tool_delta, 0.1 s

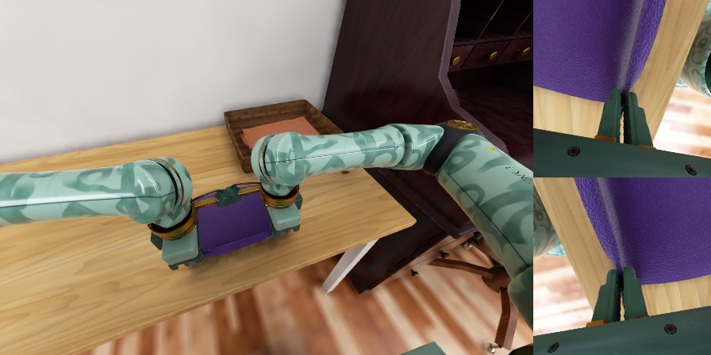R 21 399 223, -1 100 -1, -30 0 95, 6. L -146 399 167, 1 100 0, 30 0 -95, 6. Base. Head -14 46. Camera 1239, 0 72 70, 100 0 0

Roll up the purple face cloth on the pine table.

R499487514505500500501 L500514514494500500501 B500500500 E501500
